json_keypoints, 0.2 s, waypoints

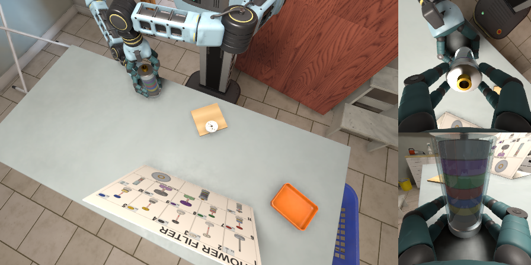R 434 -99 32, 41 90 -17, 91 -42 0, 51, tips 19 -34 131, 19 34 131, -19 36 131, -19 -36 131. L 435 -96 148, 0 0 -100, -64 77 0, 46, tips 19 30 131, 19 -32 132, -19 -33 132, -19 31 132. Base. Camera 794 294 725, -34 -17 -93, -41 91 -1
{"right": {"points": [385.1, -206.0, 51.9, 402.1, -83.7, 31.7, 466.8, -113.3, 31.9], "thumb": [18.6, -33.6, 130.6], "index": [18.6, 33.8, 130.9], "middle": [-18.6, 35.7, 131.0], "ring": [-18.6, -35.6, 131.0]}, "left": {"points": [434.8, -96.1, 268.1, 413.5, -70.3, 148.2, 456.1, -121.1, 148.0], "thumb": [19.1, 30.2, 131.3], "index": [18.6, -32.3, 131.8], "middle": [-18.6, -32.5, 131.8], "ring": [-18.6, 31.2, 131.8]}, "base": [0.0, 0.0, 0.000]}

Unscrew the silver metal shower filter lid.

{"right": {"points": [385.0, -206.0, 51.7, 408.7, -86.7, 31.5, 460.1, -110.2, 31.6], "thumb": [18.6, -5.6, 123.2], "index": [18.6, -9.2, 112.3], "middle": [-18.6, -8.2, 113.3], "ring": [-18.6, 8.4, 113.4]}, "left": {"points": [435.6, -96.5, 268.5, 410.9, -89.1, 148.6, 459.7, -102.9, 148.4], "thumb": [18.1, 22.7, 129.4], "index": [18.6, -17.8, 128.4], "middle": [-18.6, -17.1, 128.2], "ring": [-18.6, 17.7, 128.3]}, "base": [-0.2, -0.2, 0.000]}
